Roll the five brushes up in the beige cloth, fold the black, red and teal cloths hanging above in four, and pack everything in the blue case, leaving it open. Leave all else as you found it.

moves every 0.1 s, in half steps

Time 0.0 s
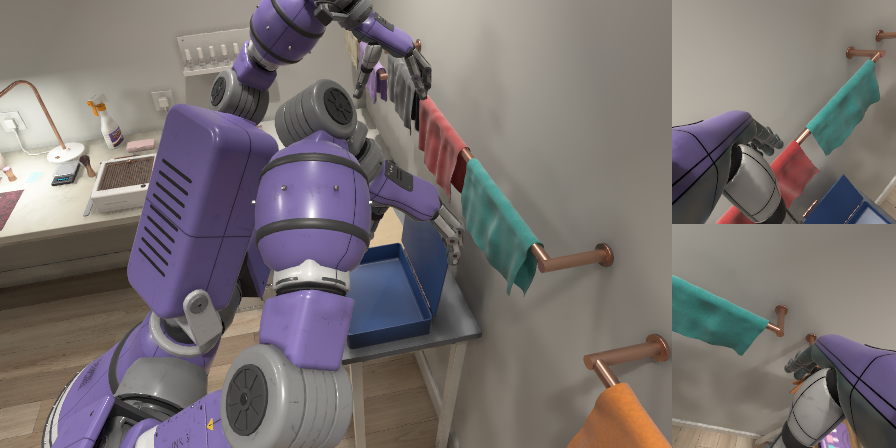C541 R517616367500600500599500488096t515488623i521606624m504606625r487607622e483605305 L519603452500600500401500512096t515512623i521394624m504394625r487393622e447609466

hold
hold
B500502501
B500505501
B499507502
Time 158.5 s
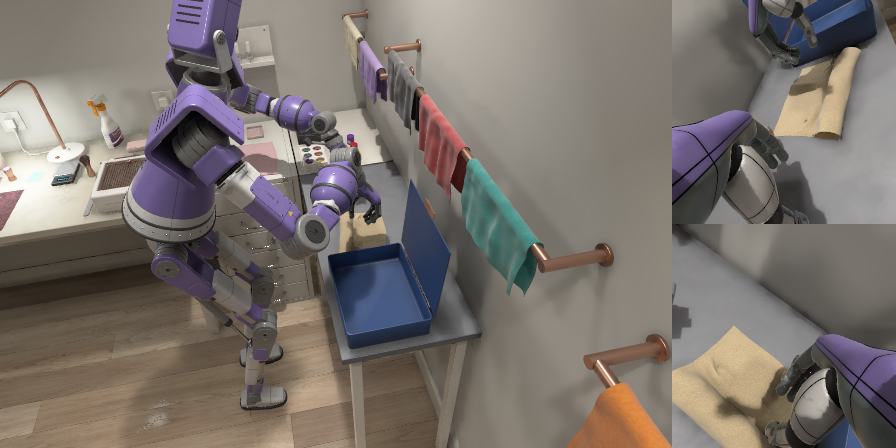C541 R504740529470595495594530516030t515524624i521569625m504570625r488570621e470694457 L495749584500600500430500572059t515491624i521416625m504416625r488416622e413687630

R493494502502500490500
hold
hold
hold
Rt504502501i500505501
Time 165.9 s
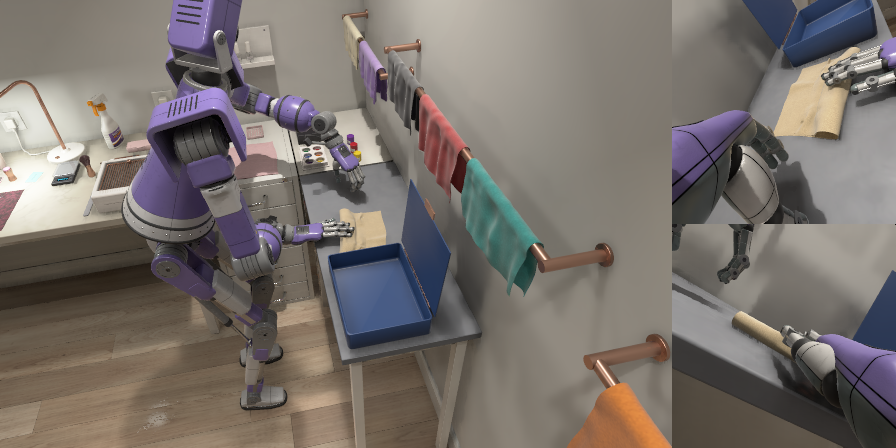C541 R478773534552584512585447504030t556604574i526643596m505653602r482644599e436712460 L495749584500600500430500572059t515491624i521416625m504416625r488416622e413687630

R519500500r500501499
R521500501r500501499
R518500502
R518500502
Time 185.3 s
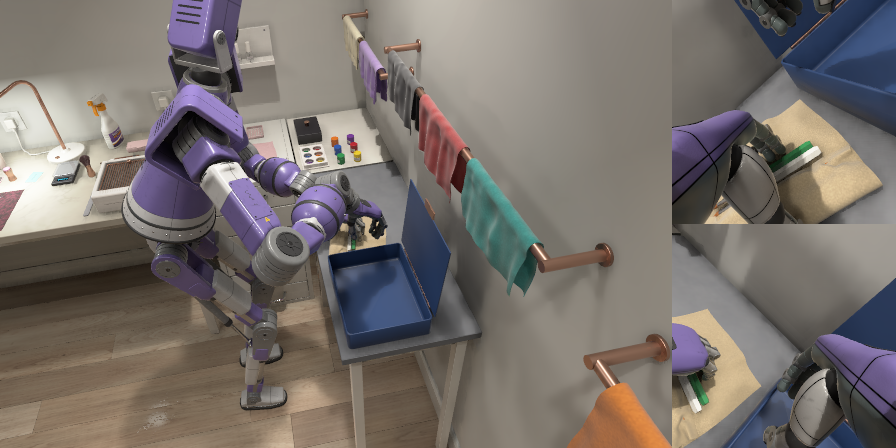C541 R506730498492600497591508542040t515519624i521574625m504574625r488575622e462671419 L491759527500600501400500505084t515503624i521404625m504404625r488403622e411715580

L500506500
hold
hold
Lt500499500i500502500m500501500r500499500
Lt500494500i500507500m500507500r500505500
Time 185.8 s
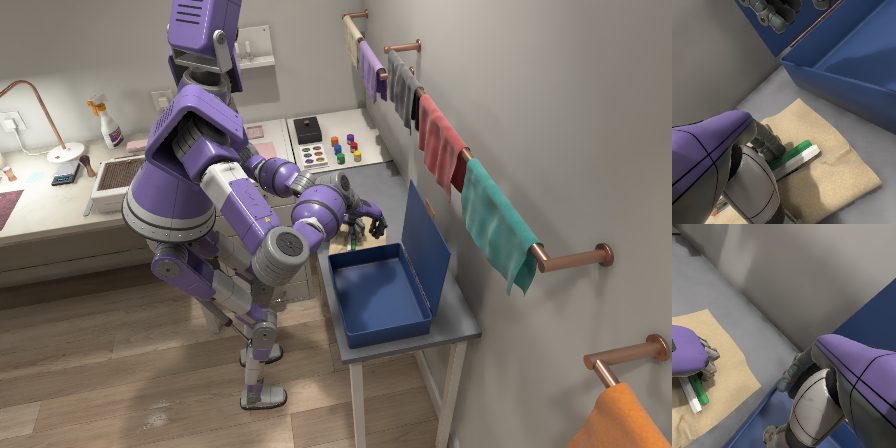C541 R506730498492600497591508542040t515519624i521574625m504574625r488575622e462671419 L491760527500600501400500505082t515502624i521405625m504405625r488403622e411715579

Lt500488500i500512500m500512500r500511499
Lt500488500i500513500m500512500
Lt500489500i500512500m500512500r500511500
Lt500499500i500501500m501500500r500508500
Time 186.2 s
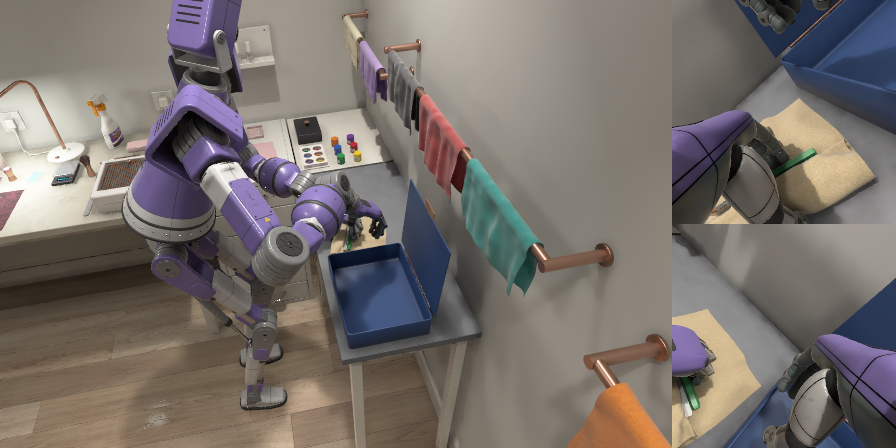C541 R506730498492600497591508542040t515519624i521574625m504574625r488575622e462671419 L491760527500600501400500505054t515489624i521420625m504419625r488417622e411715580

Lt500495500i500503500m500501500r500508500
Lt501491500i500505500m500502500r500506500
Lt501488499i500507499m500505499
Lt500493500i500505500m500504500r500504500
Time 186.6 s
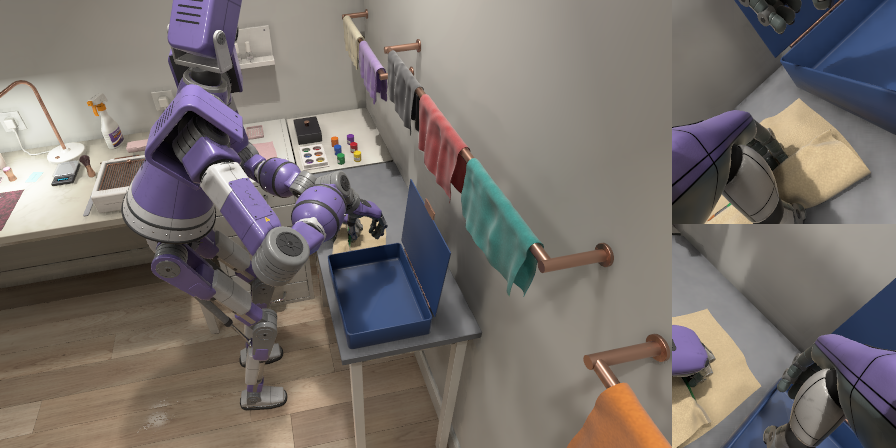C541 R506730498492600497591508542040t515519624i521574625m504574625r488575622e462671419 L491760527500600501400500505043t516481624i521424625m504421625r488424622e411715580

Lt500494499i500505500m500505500r500501500
L498500499t499503500i500498500m500501500r500498500
L496500499i500497500
L494500500t500504500i500497500m500499500
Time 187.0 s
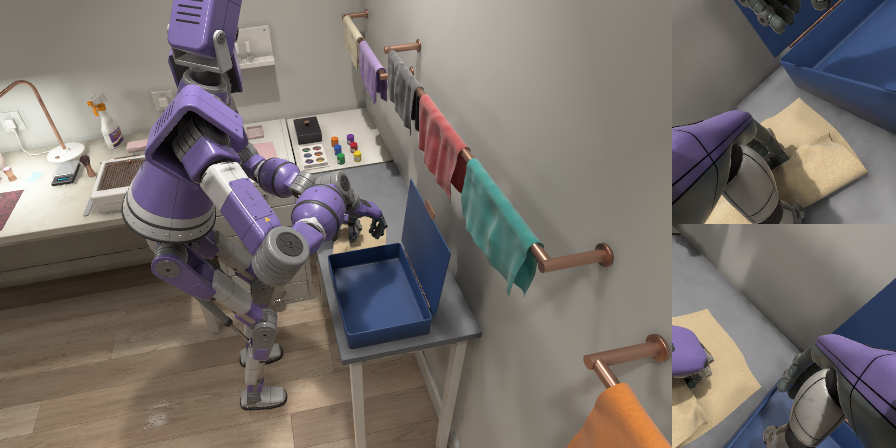C541 R506730498492600497591508542040t515519624i521574625m504574625r488575622e462671419 L491760527500600501400500505044t515482624i521424625m504423625r488423622e410715579

hold
L496500501
L496500501
L494500500
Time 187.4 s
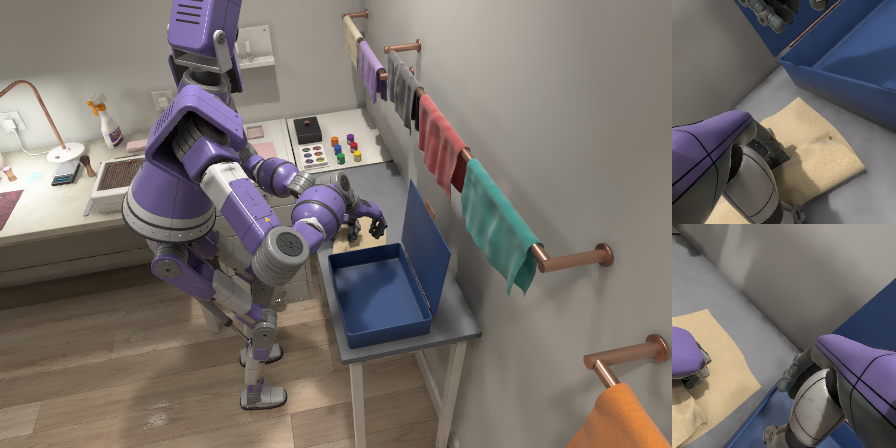C541 R506730498492600497591508542040t515519624i521574625m504574625r488575622e462671419 L490760527500600501400500505045t515483624i521423625m504423625r488423622e410715580

hold
L496500501
L496500501
L494500500
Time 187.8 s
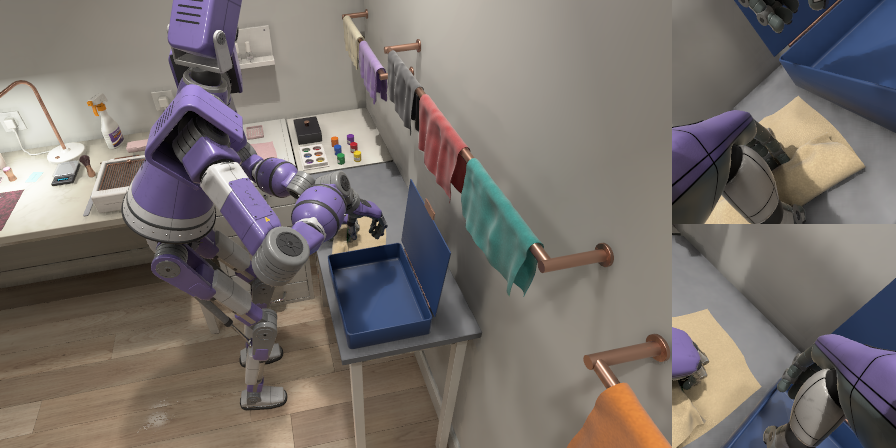C541 R506730498492600497591508542040t515519624i521574625m504574625r488575622e462671419 L489760527500600501400500505045t515483624i521423625m504423625r488423622e409715580

L494500500
L494500500
hold
L496500499
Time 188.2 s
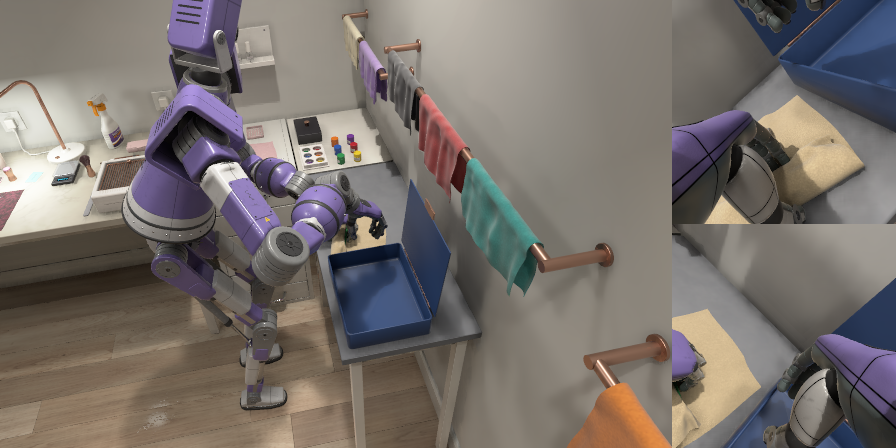C541 R506730498492600497591508542040t515519624i521574625m504574625r488575622e462671419 L488760527500600501400500505045t515483624i521423625m504423625r488423622e408715580

hold
L497500501
hold
hold
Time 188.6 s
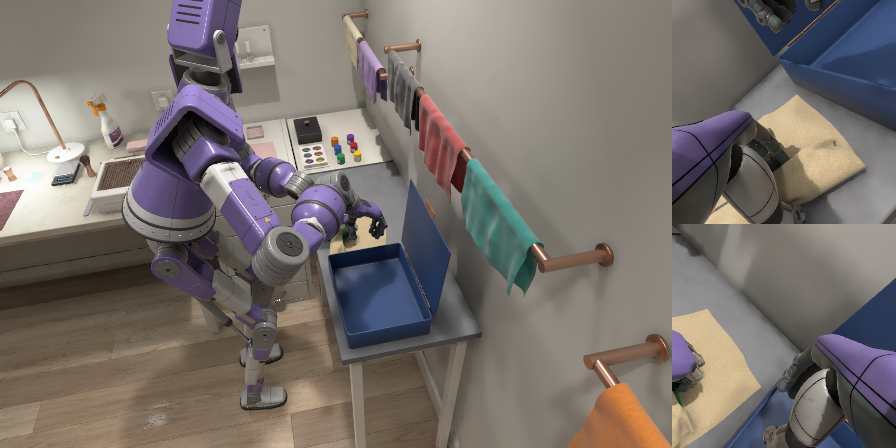C541 R506730498492600497591508542040t515519624i521574625m504574625r488575622e462671419 L487760527500600500400500505045t515483624i521423625m504423625r488423622e408715580

hold
hold
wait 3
Lt500503500i500497500m500497500r500497500
Lt500505500i500495500m500495500r500494500
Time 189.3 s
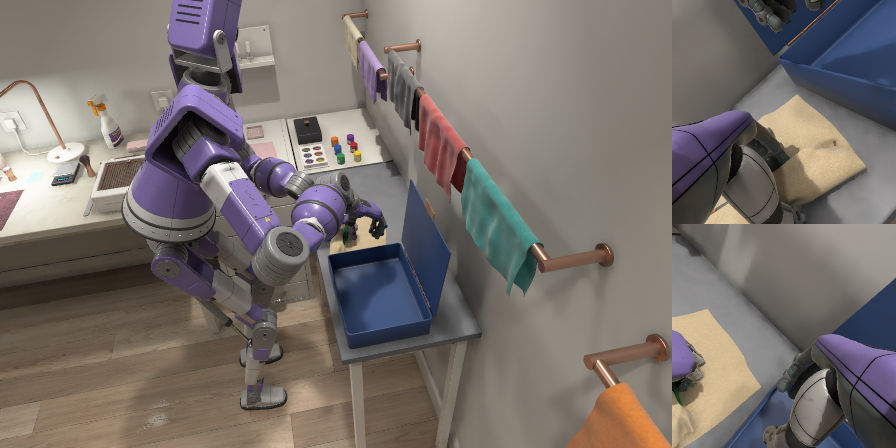C541 R506730498492600497591508542040t515519624i521574625m504574625r488575622e462671419 L487760527500600501400500505048t515485624i521422625m504421625r488421622e408715580

Li500495500r500495500
hold
hold
hold
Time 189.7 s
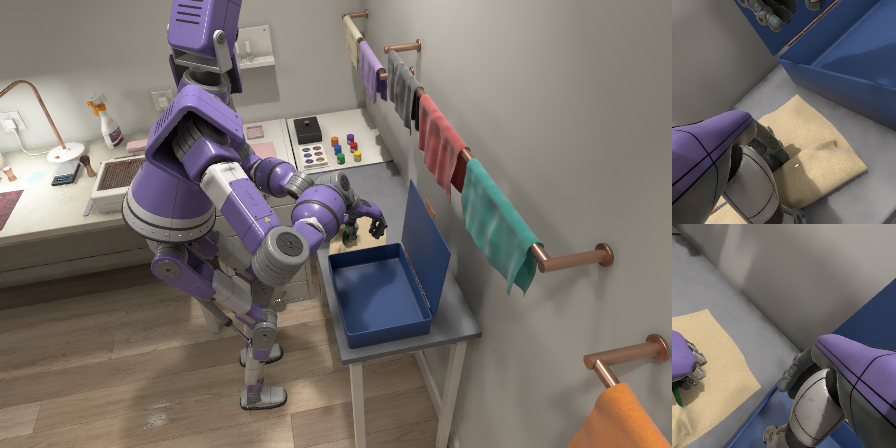C541 R506730498492600497591508542040t515519624i521574625m504574625r488575622e462671419 L487760527500600501400500505055t515488624i521418625m504418625r488417622e408715580

hold
L503498499
L503496499
L502492501
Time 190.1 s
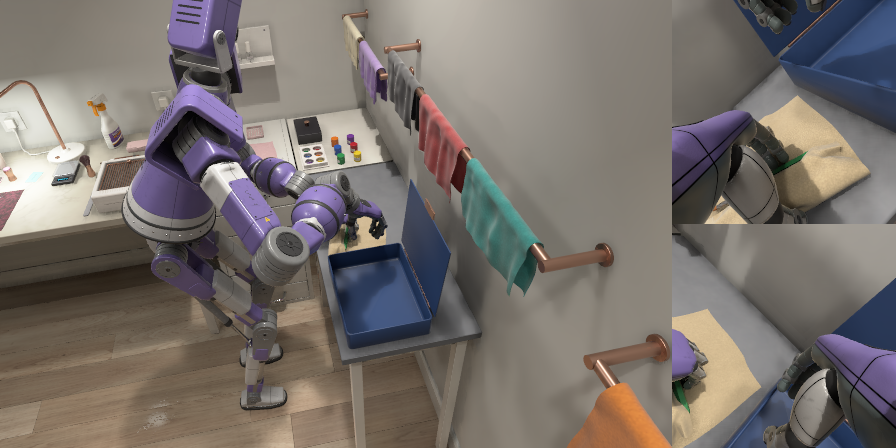C541 R506730498492600497591508542040t515519624i521574625m504574625r488575622e462671419 L488759527500600501400500505055t515488624i521418625m504418625r488417622e408715580

L500486500
L500482500
L500478500
L500478500
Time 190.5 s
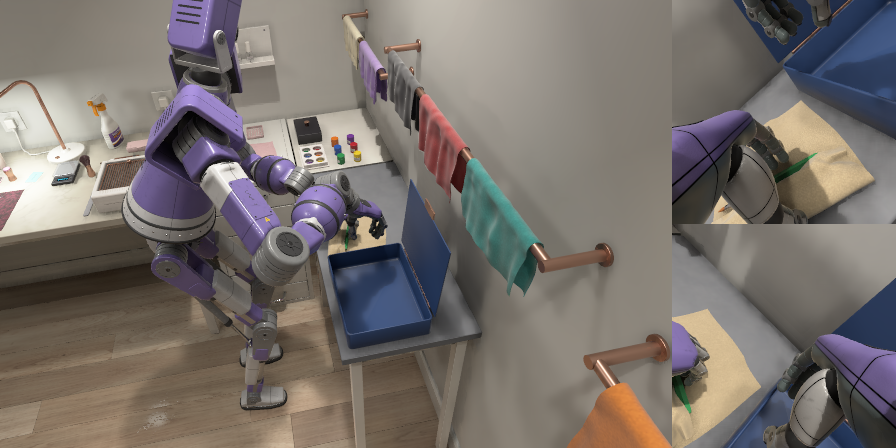C541 R506730498492600497591508542040t515519624i521574625m504574625r488575622e462671419 L488755527500600501400500505055t515488624i521418625m504418625r488417622e408715580

L500478500
L503478499
L502478501
L500482500
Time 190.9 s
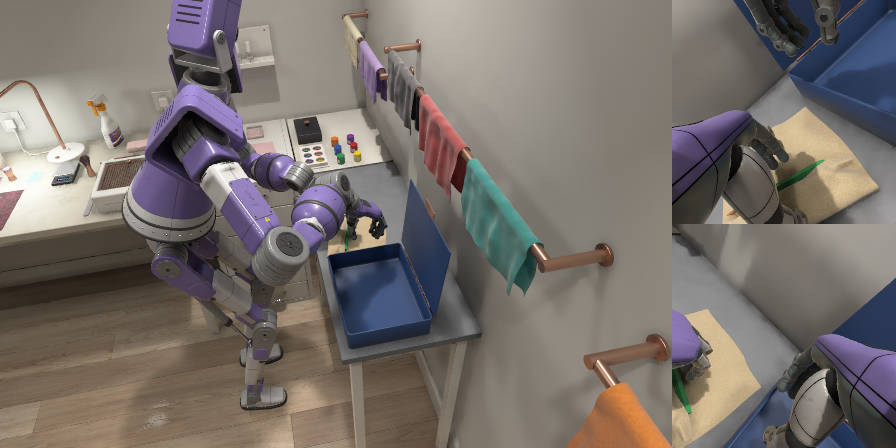C541 R506730498492600497591508542040t515519624i521574625m504574625r488575622e462671419 L488751527500600500400500505055t515488624i521418625m504418625r488417622e409715580

L500488500
hold
hold
hold
Rt500501500 L503500503t500493500i500505500m500505500r500505500
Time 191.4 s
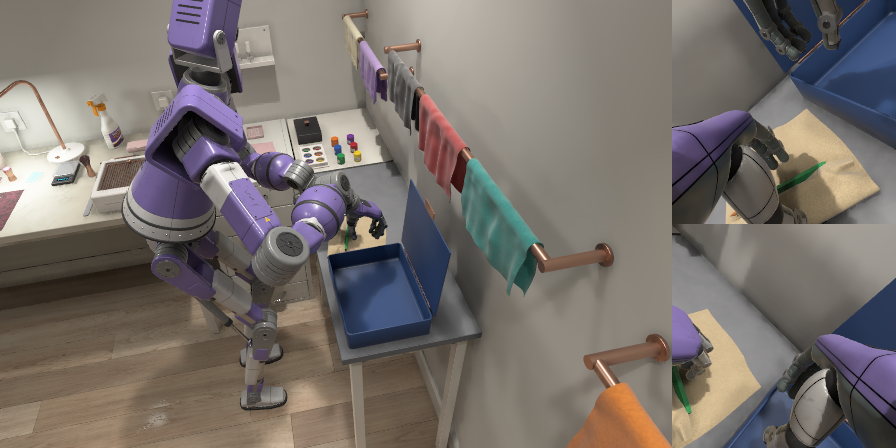C541 R506730498492600497591508542040t515519624i521574625m504574625r488575622e462671419 L488750527500600501400500505055t515488624i521418625m504418625r488417622e409715580

L507500509500502500500
L517500517500504500500i500505500m500505500r500505500e518496521
L523498523500508500500t500497500i500505500m500504500r500505500
R501502504500502500500 L531498532500510500500t500497500i500502500m500501500
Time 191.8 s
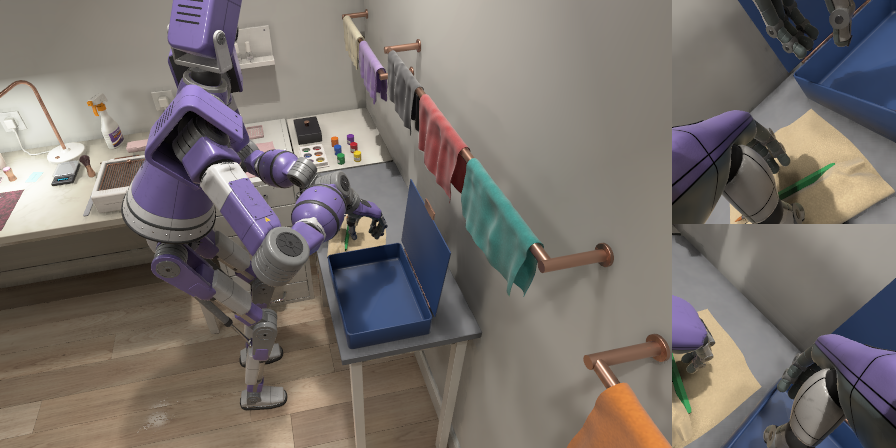C541 R506730498492600497591508542040t515520624i521574625m504574625r488575622e462671419 L491750530500600501400500508042t515482624i521424625m504424625r488424622e412714583

R501504509500504500500 L534498536500512500500t500500501i500501500m500501500r500502500
R501508520501506498500 L535500538500512500500t500498500i500501500
R502512529501508496500 L537498539500512500500t500492499i500505500m500503500
R504516537502510494500 L537498539499510502500t500498499i500501500m500500501
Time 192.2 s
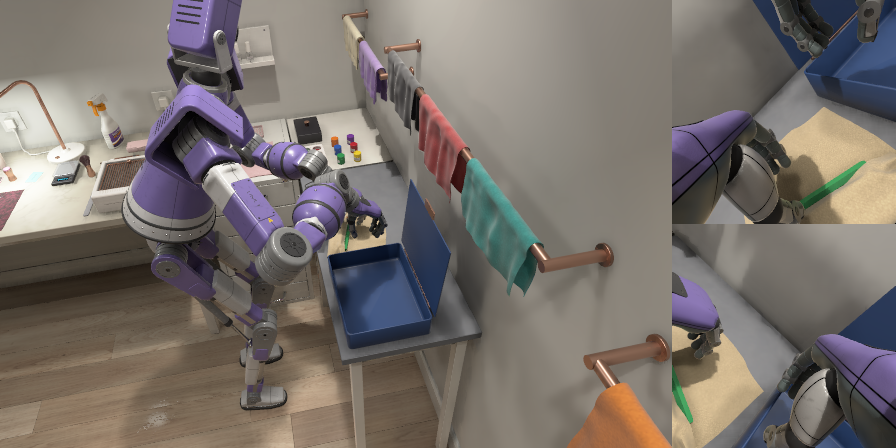C541 R507732502493600497592507538039t515520624i521574625m504574625r488575622e464675422 L498749538500600501401500516036t515478624i521427625m504426625r488426622e417712590

R504518542502512494500 L537498539499510502500t500502500m500500501
R503520546502512494500 L536500536498512499500
R505520546502512494500e513532545 L534502536498512499500
R505520540502510494500e510528542 L530504530500508500500
